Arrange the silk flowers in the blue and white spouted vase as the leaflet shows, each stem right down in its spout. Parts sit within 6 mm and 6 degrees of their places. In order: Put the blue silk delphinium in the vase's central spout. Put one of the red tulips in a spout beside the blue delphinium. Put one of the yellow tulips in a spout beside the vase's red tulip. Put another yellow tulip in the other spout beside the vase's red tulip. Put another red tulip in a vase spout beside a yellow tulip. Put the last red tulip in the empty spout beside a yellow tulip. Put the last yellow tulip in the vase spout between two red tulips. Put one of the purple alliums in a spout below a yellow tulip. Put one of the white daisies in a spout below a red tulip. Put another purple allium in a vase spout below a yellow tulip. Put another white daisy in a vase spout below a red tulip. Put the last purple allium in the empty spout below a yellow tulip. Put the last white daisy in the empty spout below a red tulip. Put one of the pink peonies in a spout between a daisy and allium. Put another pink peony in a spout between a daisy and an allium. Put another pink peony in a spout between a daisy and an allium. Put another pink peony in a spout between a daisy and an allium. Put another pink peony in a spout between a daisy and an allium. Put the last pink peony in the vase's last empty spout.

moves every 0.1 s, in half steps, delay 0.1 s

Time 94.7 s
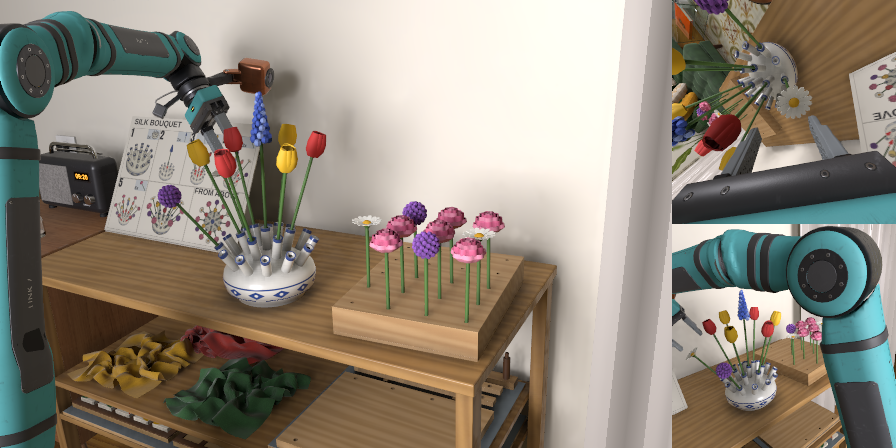C519 R444578590545582464455555570066

R623426485503500499500
R629442470508500502500
R631458456513502502500
R631470447518502504500
R630480437520504505500
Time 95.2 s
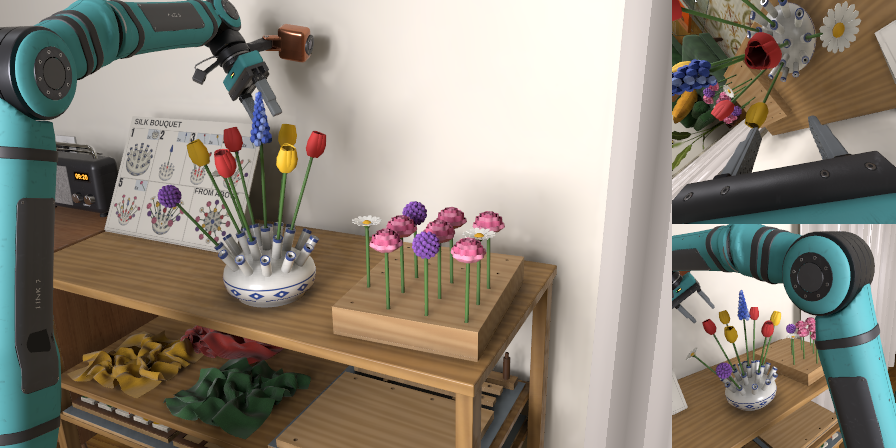C519 R468566586543584467454552572066

R624488430523504507500
R620498421525504508500
R613506416528504507500
R610514409528504507500
R603522406530504508500
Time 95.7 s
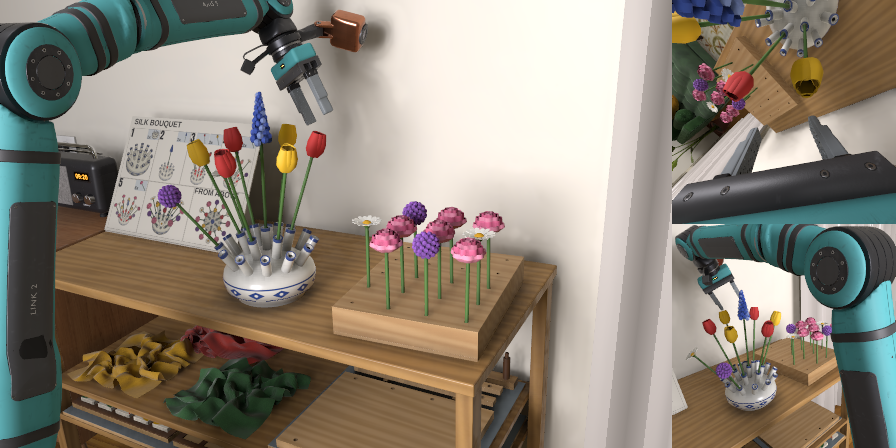C519 R493564572538591480454537581066

R598530401530504508500
R593536399530504508500
R589542397527504509500
R586548395527504509500
R585556397525504508500
